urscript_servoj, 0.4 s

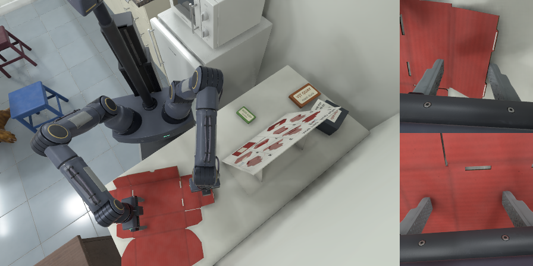R joints -5 47 16 71 -23 68 -64, 569 -76 16, 1 17 -99, -100 0 -1, 99. L joints -2 32 6 80 -22 71 12, 528 206 52, 0 -5 -100, 4 100 -5, 62. Torso joints 352. Base. Camera 670 210 920, -41 3 -91, 21 97 -6
servoj([-0.0935, 0.8150, 0.2752, 1.2359, -0.4101, 1.1824, -1.1114]) # right
rq_move(25) # right
servoj([-0.0294, 0.5638, 0.1051, 1.4009, -0.3804, 1.2345, 0.2178]) # left
rq_move(111) # left
set_torso([0.352])
set_base([0.000, 0.000, 0.0000])

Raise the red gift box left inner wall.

servoj([-0.0894, 0.8108, 0.2673, 1.2940, -0.4251, 1.1018, -1.0940]) # right
rq_move(23) # right
servoj([-0.0371, 0.5326, 0.1333, 1.4286, -0.3362, 1.1952, 0.2304]) # left
rq_move(131) # left
set_torso([0.351])
set_base([0.000, 0.000, -0.0003])
